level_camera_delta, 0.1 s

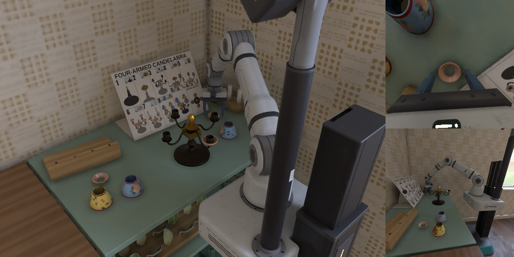R 95 898 1452, 0 100 0, -100 0 2, 72. Base. Camera 928, 0 56 83, 100 1 0

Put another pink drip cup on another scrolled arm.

R500515500500500500497 B500500500
